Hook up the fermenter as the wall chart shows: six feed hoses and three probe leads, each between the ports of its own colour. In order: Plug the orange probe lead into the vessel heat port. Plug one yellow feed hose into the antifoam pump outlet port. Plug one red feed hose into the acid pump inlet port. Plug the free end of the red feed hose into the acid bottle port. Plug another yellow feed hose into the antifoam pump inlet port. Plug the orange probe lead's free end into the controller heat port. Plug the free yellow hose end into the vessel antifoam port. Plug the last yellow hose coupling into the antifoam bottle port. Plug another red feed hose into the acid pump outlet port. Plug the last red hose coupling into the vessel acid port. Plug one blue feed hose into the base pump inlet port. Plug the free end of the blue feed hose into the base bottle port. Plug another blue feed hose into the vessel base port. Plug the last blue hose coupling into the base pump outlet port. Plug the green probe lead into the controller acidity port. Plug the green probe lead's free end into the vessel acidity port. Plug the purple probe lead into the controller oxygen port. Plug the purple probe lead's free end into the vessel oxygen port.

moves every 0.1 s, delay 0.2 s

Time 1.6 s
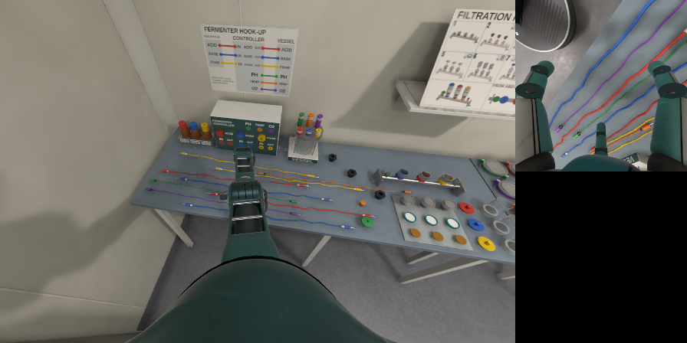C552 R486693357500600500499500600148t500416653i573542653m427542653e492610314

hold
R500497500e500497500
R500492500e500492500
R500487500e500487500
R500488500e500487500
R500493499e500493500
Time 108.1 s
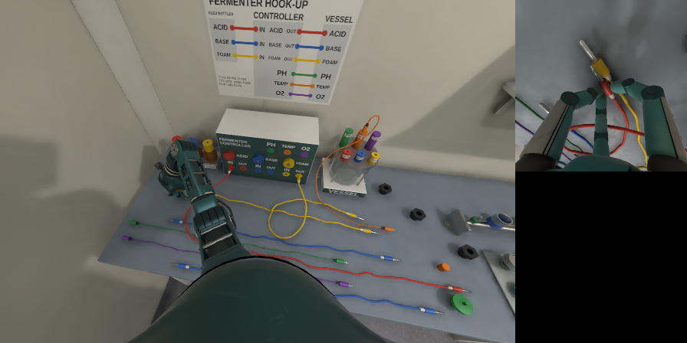C552 R425668352500600501592499538011t500494654i522513650m492505654e470620300

Rt500507496i501501501m507496496
Rt500513493i494496499m514492491
Rt500518489i487492495m521488485
Rt500519489i484491494m523487484
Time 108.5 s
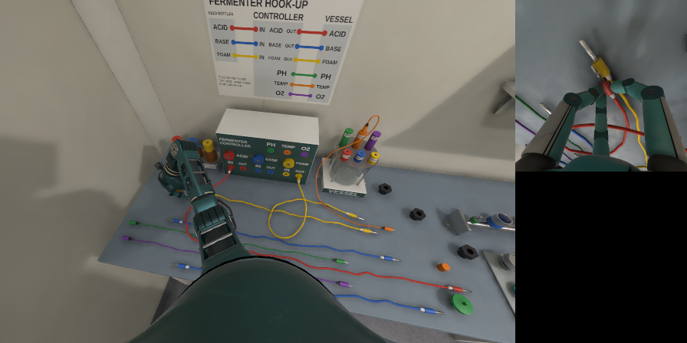C552 R425668352500600501592499538010t500496654i522513650m492505654e470620300

Rt500516491i490494497m520489487
Rt500512494i496498500m514492492
Rt500509495i500500501m511494494
hold
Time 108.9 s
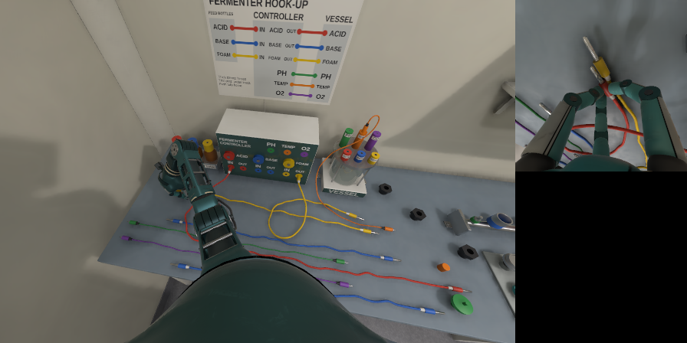C552 R425668352500600501592499538006t500497654i519511649m493504654e470620300

hold
R500500499
R500493499
R500493500
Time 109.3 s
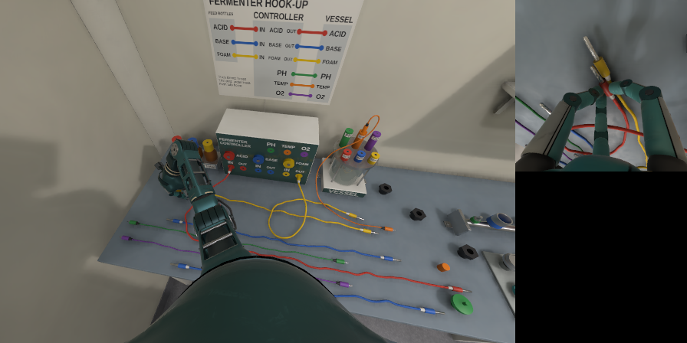C552 R425668352500600501592499538007t500496654i520511649m492504654e470620300

hold
Rt500511495i498499500m513493493
Rt500512494i497498499m514492492
Rt500511494i496498498m515491491
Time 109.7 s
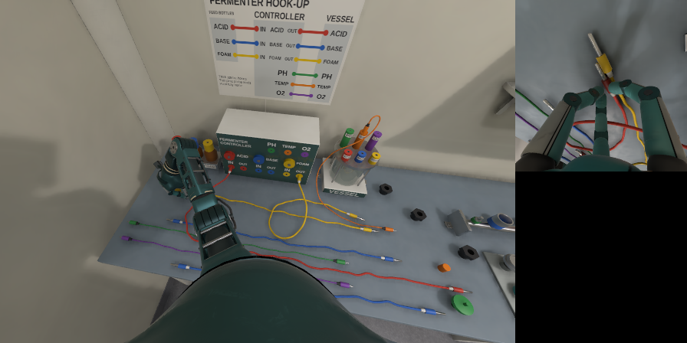C552 R426666351501600500592500538007t500496654i519511650m492504654e471620300

R499500497t500509493i495497498m517490490
R498498491t500510493i496497498m518490489
R498502489t500511492i496498498m519489488
R498509491t500504496i505503502m510494494
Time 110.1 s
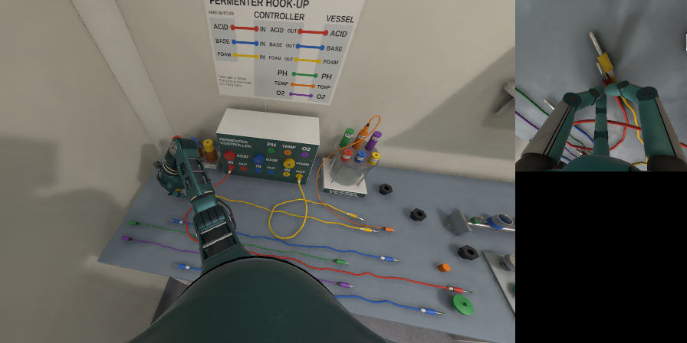C552 R425666351501600500592500538003t500497653i515509649m492504654e471620300

R499509495t500501497m507496495
R500505499t500492499i506504504m497502498
Rt500483500i504502503m487507499
Rt500482500m485509500
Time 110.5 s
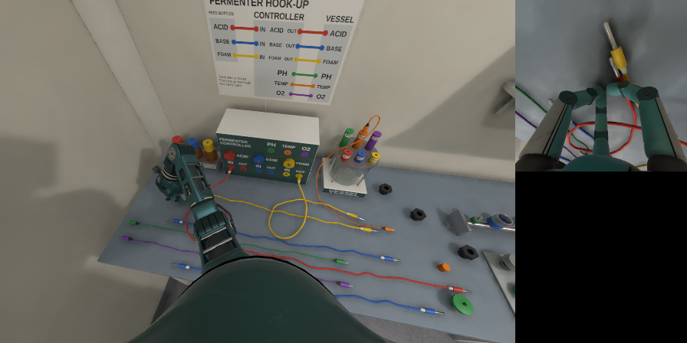C552 R425668347501600500592500538006t500494652i517510650m493504653e471623297

R500500500i502501502m488507501
Rt500496500
Rm498501500
hold
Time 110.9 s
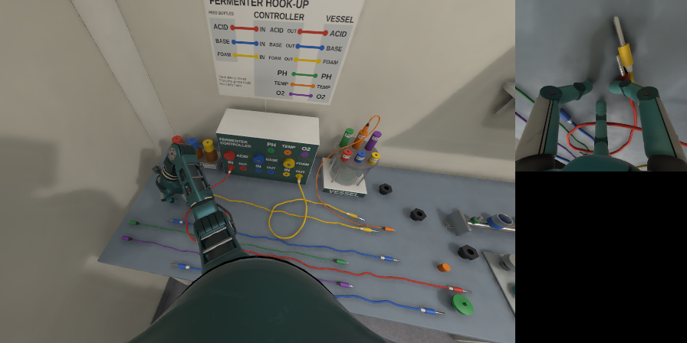C552 R425668347501600500592500538031t500475652i520511652m479512653e471623297

R501493503
R502482507t500501501m501499500
R502474511
R502472511
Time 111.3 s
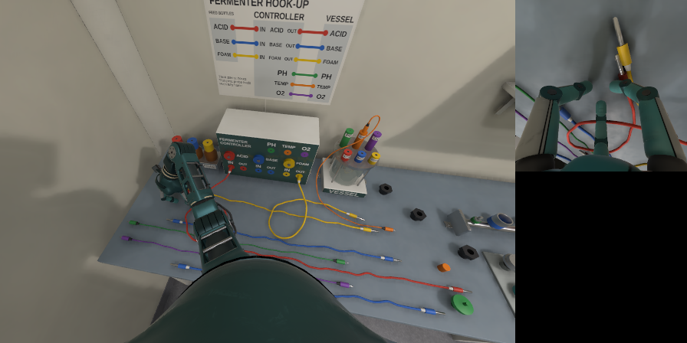C552 R425666348501600500592500538032t500476652i521512653m478512653e471622297

R502479507
R501491503
hold
hold
